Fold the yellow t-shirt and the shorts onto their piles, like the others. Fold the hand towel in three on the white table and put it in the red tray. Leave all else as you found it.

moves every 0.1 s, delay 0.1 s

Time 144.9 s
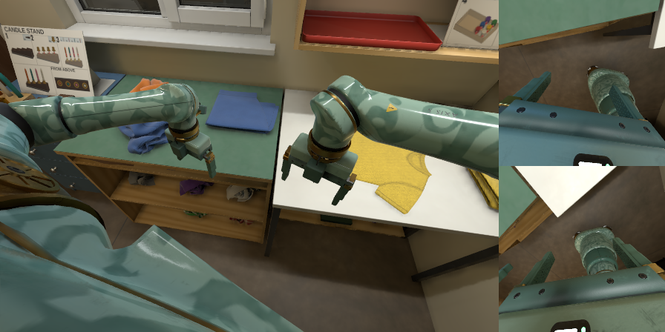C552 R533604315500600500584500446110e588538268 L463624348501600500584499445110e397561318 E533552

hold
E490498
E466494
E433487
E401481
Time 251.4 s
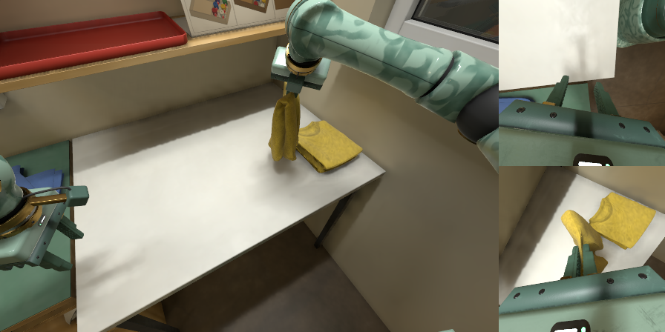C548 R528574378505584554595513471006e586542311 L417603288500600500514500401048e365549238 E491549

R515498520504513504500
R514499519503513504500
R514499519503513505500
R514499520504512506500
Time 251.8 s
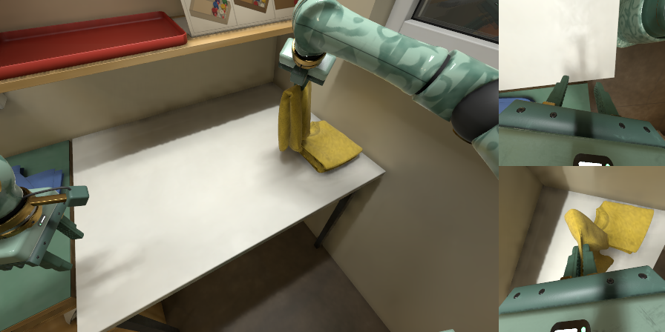C548 R535574387511582556586520454006e585543312 L417603288500600500514500401048e365549238 E491549

R514499520504512507500
R514499520503512507500
R513499519503512507500
R513499519503512507500
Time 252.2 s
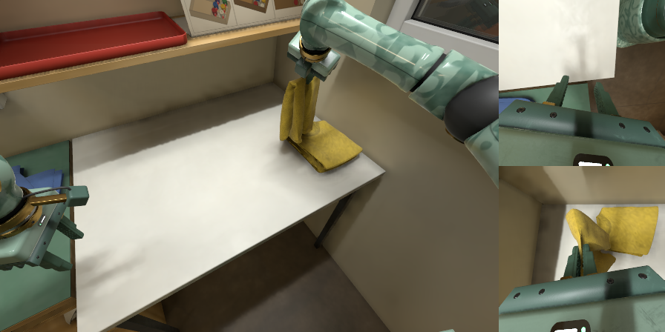C548 R541573396513581557574530440006e583543312 L417603288500600500514500401048e365549238 E491549

R514500520503512506500
R514500520504511506500
R513500520504512507500
R513500519503512507500
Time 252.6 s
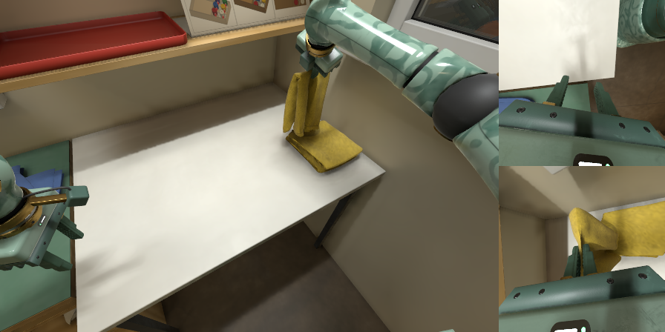C548 R547574405515580558560539430006e579543313 L417603288500600500514500401048e365549238 E491549

R512500517503511506500
R510500515503509505500
R508500511503507504500
R505499508502505502500
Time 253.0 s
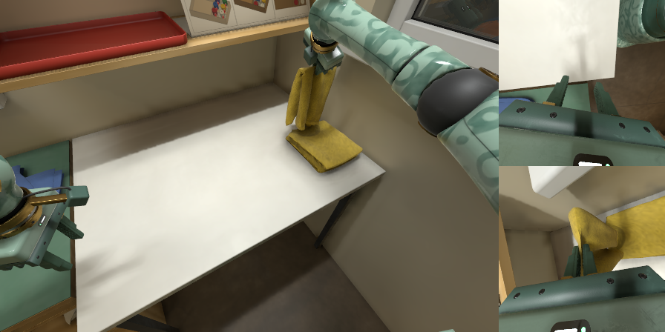C548 R551575412517580558545546423006e573542315 L417603288500600500514500401048e365549238 E491549

R502499504501502501500
hold
R501499499
hold
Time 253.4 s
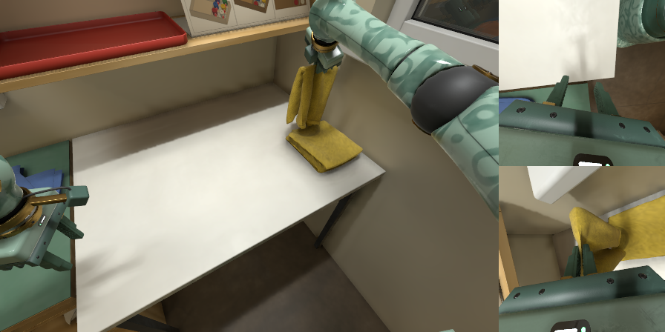C548 R552575413518579559542548423006e570541315 L417603288500600500514500401048e365549238 E491549

hold
hold
hold
hold
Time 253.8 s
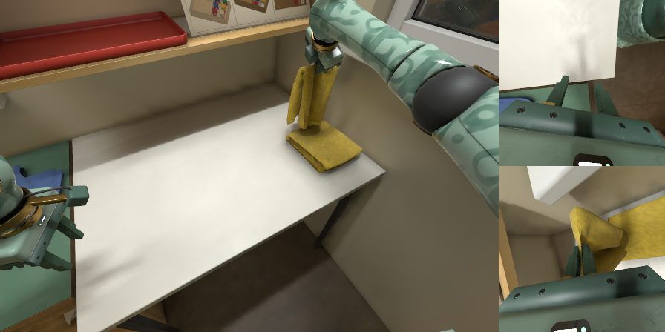C548 R552575413518579559542548423006e571541315 L417603288500600500514500401048e365549238 E491549

hold
hold
hold
hold
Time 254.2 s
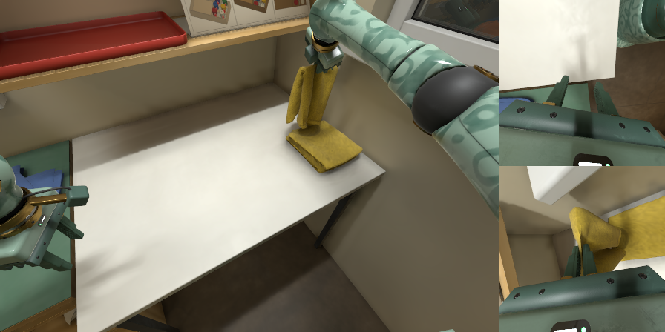C548 R552575413518579559542548423006e571541315 L417603288500600500514500401048e365549238 E491549

hold
hold
hold
hold
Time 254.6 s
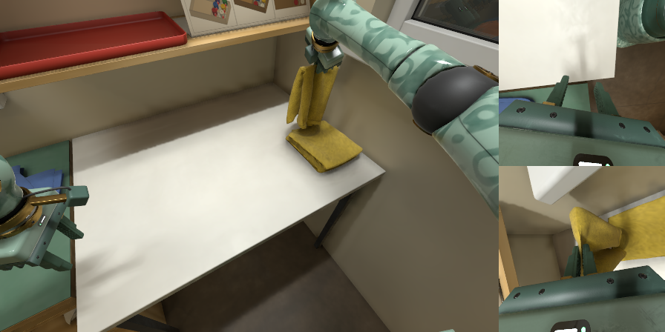C548 R552575413518579559542548423006e571541315 L417603288500600500514500401048e365549238 E491549

hold
hold
hold
hold
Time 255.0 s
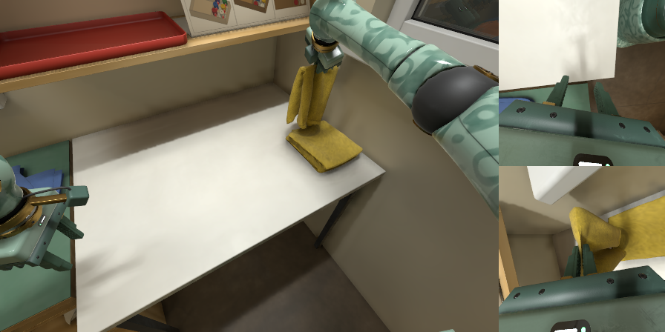C548 R552575413518579559542548423006e571541315 L417603288500600500514500401048e365549238 E491549

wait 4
R498499504502501501500
R496499508503501502500
R495500512504500503500
R494502514506500503500
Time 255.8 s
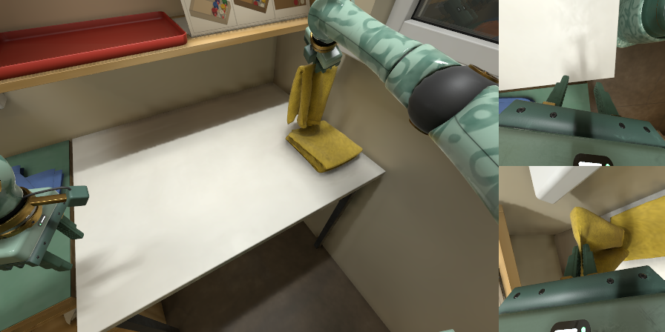C548 R552575415517578560541550424006e569541315 L417603288500600500514500401048e365549238 E491549

R495505512506500503500
R497509508505500503500
R500514504504500502500
R502518500
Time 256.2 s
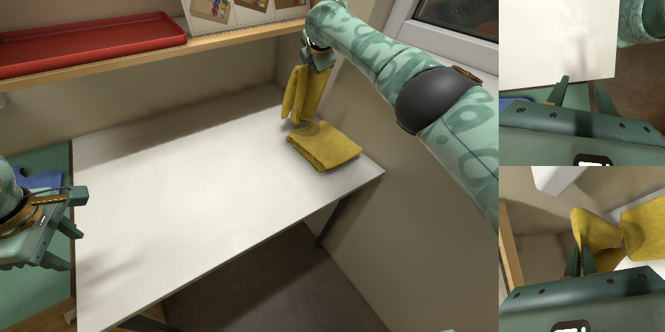C548 R550577420514574566539557427006e565542315 L417603288500600500514500401048e365549238 E491549

R503518497500500500500
R504515494499500499500
R506513490498500499500
R508512486498500499500
